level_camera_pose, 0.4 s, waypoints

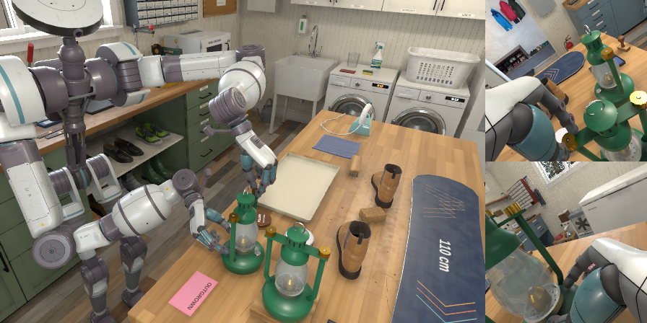R -14 718 734, 82 49 -30, -34 0 -94, 32, tips 28 22 153, 26 94 155, 9 54 91. L 64 543 781, 0 100 1, -87 0 49, 0, tips 9 -44 153, 37 -71 156, 9 -55 87. Base. Camera 772, 2 50 86, 100 -4 0
R497680433582549470466500406032t500500500i500500500m500500500 L516636445500600501413500549000t500500500i500500500m500500500 B500500500

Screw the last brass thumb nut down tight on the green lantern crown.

R497683433581551471465501406032t493500500i496499500 L517636445500600501413499549003t497504500i502496500m500500499 B500501500
